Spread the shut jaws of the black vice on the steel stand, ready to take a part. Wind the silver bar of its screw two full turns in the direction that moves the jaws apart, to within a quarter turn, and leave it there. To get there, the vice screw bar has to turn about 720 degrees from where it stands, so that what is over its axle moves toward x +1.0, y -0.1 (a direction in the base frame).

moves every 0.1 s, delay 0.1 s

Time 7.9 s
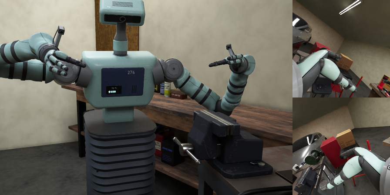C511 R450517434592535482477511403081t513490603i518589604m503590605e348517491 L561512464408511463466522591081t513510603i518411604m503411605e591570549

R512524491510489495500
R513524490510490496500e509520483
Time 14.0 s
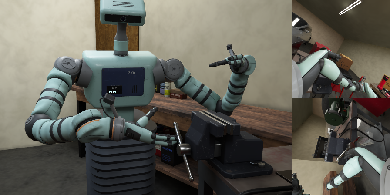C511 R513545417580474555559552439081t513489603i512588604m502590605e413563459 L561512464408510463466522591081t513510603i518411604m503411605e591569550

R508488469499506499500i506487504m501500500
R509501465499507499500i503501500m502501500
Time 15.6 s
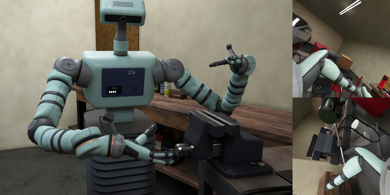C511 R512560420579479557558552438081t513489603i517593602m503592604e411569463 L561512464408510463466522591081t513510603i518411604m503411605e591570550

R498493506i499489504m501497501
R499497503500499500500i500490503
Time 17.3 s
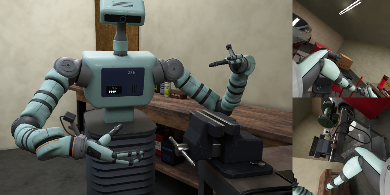C511 R488561415579478558559552439081t513490603i518589604m504590605e397569465 L561512464408511463466522591081t513510603i518411604m503411605e591570550

hold
hold
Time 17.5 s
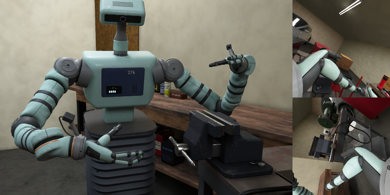C511 R488561415579478558559552439081t513490603i518589604m504590605e397569465 L561512464408510463466522591081t513510603i518411604m503411605e591570550

hold
hold
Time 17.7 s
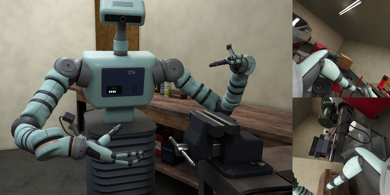C511 R488561415579478558559552439081t513490603i518589604m504590605e397569465 L561512464408510463466522591081t513510603i518411604m503411605e591570550

hold
hold
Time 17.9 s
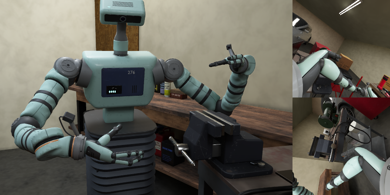C511 R488561415579478558559552439081t513490603i518589604m504590605e397569465 L561512464408510463466522591081t513510603i518411604m503411605e591570550

hold
hold
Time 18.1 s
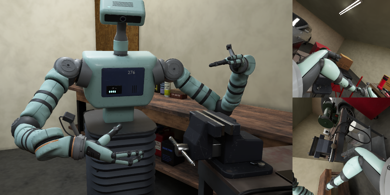C511 R488561415579478558559552439081t513490603i518589604m504590605e397569465 L561512464408510463466522591081t513510603i518411604m503411605e591570550

done
